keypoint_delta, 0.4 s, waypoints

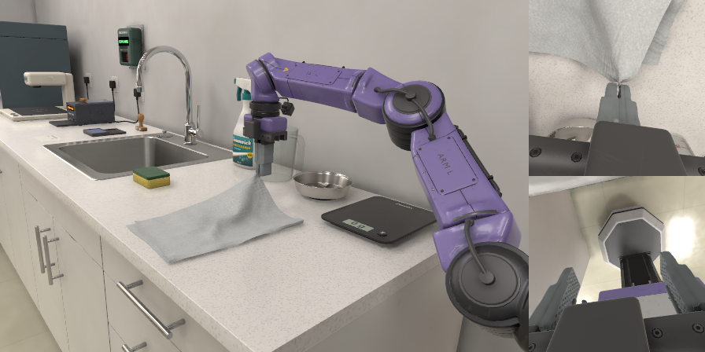R 622 176 479, 0 100 0, 66 0 -75, 94. L 5 242 884, 0 100 0, -66 0 75, 2. Camera 1238, 1 28 96, 100 -3 0

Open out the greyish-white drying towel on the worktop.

R500500500 L566418422497500504503500497
